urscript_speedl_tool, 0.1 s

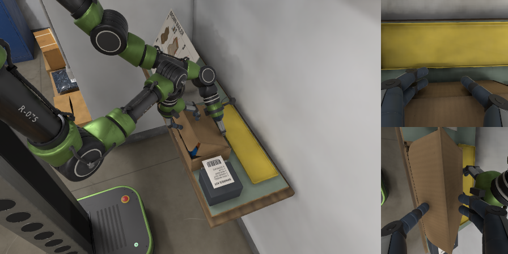R 7 712 613, 48 85 20, 79 -52 32, 53, tips 0 -37 146, 12 33 147, -12 33 147. L 143 807 671, 29 96 8, 25 0 -97, 60, tips 0 39 145, 12 -38 147, -12 -38 146. Base. Camera 885, 2 77 63, 100 -2 0

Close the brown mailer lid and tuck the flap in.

speedl(in_tool([0.002, -0.008, 0.033, 0.00, 0.00, 0.00]), a=5) # right
rq_move(156) # right
set_thumb([0.000, 0.000, 0.000]) # right
set_index([0.000, 0.000, 0.000]) # right
set_middle([0.000, 0.000, 0.000]) # right
speedl(in_tool([0.000, 0.000, 0.000, 0.00, 0.00, 0.00]), a=5) # left
rq_move(132) # left
set_thumb([0.000, 0.000, 0.000]) # left
set_index([0.000, 0.000, 0.000]) # left
set_middle([0.000, 0.000, 0.000]) # left
set_base([0.000, 0.000, 0.00])
